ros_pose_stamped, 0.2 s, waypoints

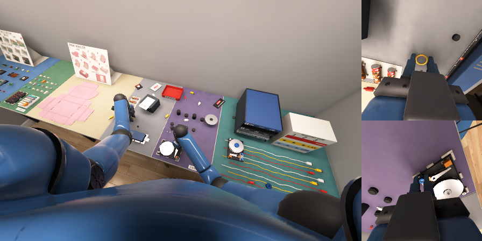R 377 50 35, 0 0 -100, -81 58 0, 14. L 562 466 12, 0 0 -100, -100 5 0, 32. Base. Camera 98 9 821, 52 7 -85, 14 -99 0
right_pose: {position: {x: 0.3770, y: 0.0503, z: 0.0346}, orientation: {x: 0.457, y: -0.890, z: -0.001, w: 0.001}}
right_gripper: {position: 0.0139}
left_pose: {position: {x: 0.5620, y: 0.4659, z: 0.0120}, orientation: {x: -0.690, y: 0.724, z: 0.000, w: 0.000}}
left_gripper: {position: 0.0317}
base: {forward: 0.0000, left: 0.0000, turn_left: 0.000}

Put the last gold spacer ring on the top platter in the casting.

right_pose: {position: {x: 0.3772, y: 0.0504, z: 0.0342}, orientation: {x: 0.456, y: -0.890, z: -0.002, w: 0.001}}
right_gripper: {position: 0.0289}
left_pose: {position: {x: 0.5622, y: 0.4660, z: 0.0106}, orientation: {x: -0.690, y: 0.724, z: 0.000, w: 0.000}}
left_gripper: {position: 0.0217}
